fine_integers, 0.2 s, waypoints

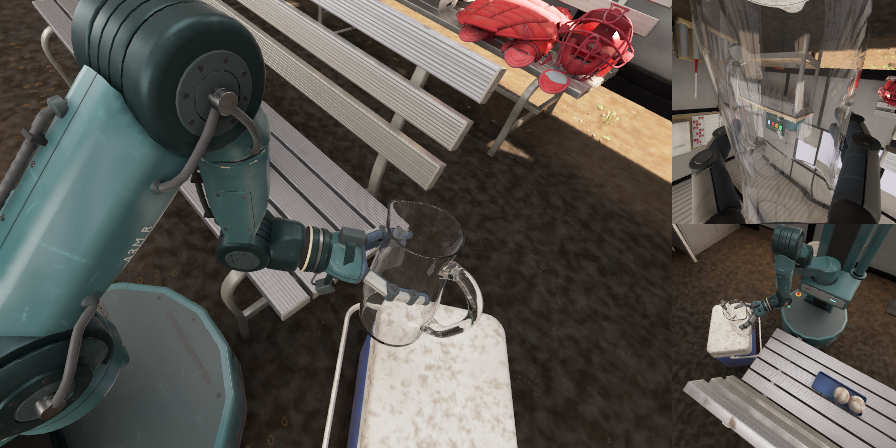R 505 -231 564, 74 -62 -25, 59 78 -19, 96, tips 0 -53 123, 10 59 124, -10 57 124. Camera 247 -320 982, 43 40 -81, 76 -64 8
50455,-23106,56411,4639,18128,-6258,9637,0,-5310,12302,967,5880,12363,-967,5653,12396

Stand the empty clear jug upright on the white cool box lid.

49862,-33088,55411,6902,17439,-6367,8207,0,-2178,12279,967,2722,12784,-967,2913,12718
